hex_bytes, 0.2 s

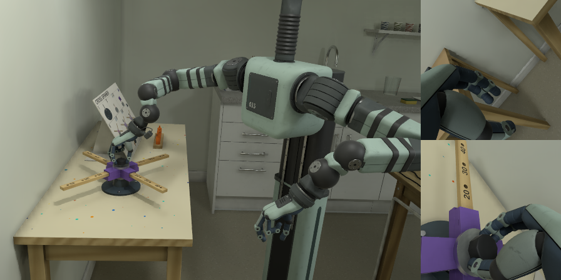R -284 515 1260, 0 100 0, -99 0 -15, 27, tips 13 19 104, 20 57 106, 5 59 105, -9 35 49. L 190 503 809, 1 100 0, 100 -1 4, 34, tips 12 -16 104, 20 -63 106, 5 -63 105, -8 -34 56. Base. Camera 620, 2 31 95, 100 -7 0

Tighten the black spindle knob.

7F67FF7F17FD8047E6AFB7F477081C80F86381280183A812800800800800800800800800800902800800800800800800800800800800800800800800800
